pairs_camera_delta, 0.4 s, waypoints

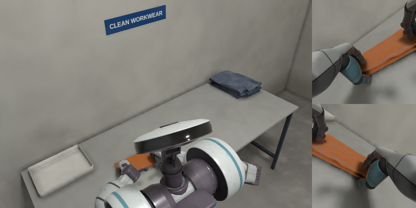R -3 380 1769, -8 67 73, -49 -67 56, 45, tips 22 25 153, 30 91 155, 6 91 154. L -195 451 1685, -7 67 74, 50 67 -55, 45, tips 22 -25 153, 30 -91 154, 6 -91 154. Base. Camera 2176, -4 -81 -58

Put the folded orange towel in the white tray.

R: position x=-2 y=+7 z=+8 grip=+1 thumb thumb_x=+0 thumb_y=-1 thumb_z=+0 index index_x=+0 index_y=+0 index_z=+0 middle middle_x=+0 middle_y=+1 middle_z=+0 | L: position x=-1 y=+6 z=+7 grip=+1 thumb thumb_x=+0 thumb_y=+0 thumb_z=+0 index index_x=+0 index_y=-1 index_z=+0 middle middle_x=+0 middle_y=+0 middle_z=+0 | base forward=+0 left=+0 turn_left=+0.0
